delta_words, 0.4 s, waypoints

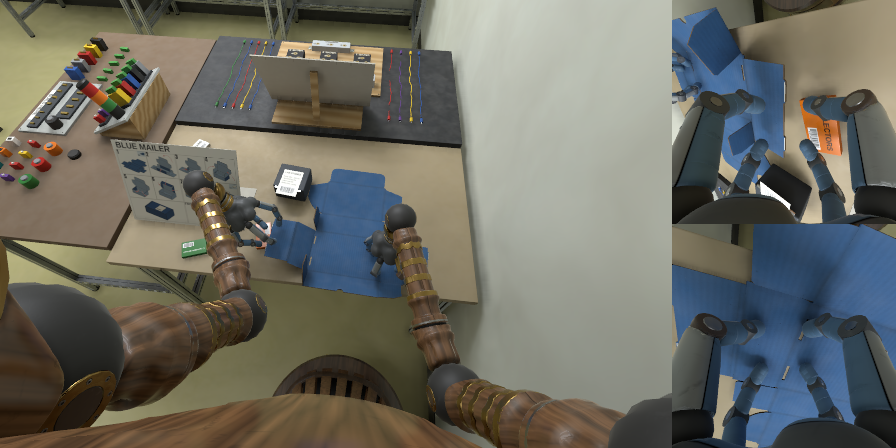R 171 999 429, 0 100 0, -80 -1 60, 75, tips 0 -47 179, 46 0 179, 0 47 179, -47 0 179. L -232 946 509, 54 84 -9, -70 38 -60, 75, tips 0 47 179, 47 0 178, 0 -47 178, -47 0 178. Base. Camera 1020, 0 87 50, 100 0 0

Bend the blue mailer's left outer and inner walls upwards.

R right 2 down 12 near 3 tipaway 0 open 1t500501500i504495502m502501501r497500502 L right 40 down 16 tipright 1 close 1t500500500i500500500m500500500r500499500 B500500500
